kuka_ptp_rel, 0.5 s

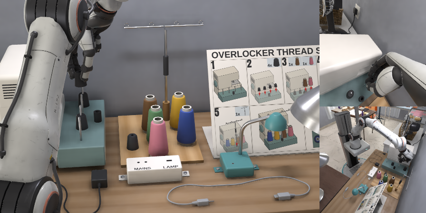R joints -2 37 63 9 82 -82, 729 148 196, -18 2 -98, 57 81 -9, 20, tips 22 46 176, 33 86 178, 9 87 178, -14 61 80, -31 59 72. Torso joints 470. Base. Camera -580 -394 746, 88 21 -43, 23 -97 -1

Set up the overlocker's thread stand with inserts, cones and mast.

PTP_REL {A1 0.13, A2 0.94, A3 3.77, A4 3.29, A5 -4.89, A6 -1.42}
GRIP(4.1)
SET_thumb({thumb_x 0.0, thumb_y 0.5, thumb_z 0.1})
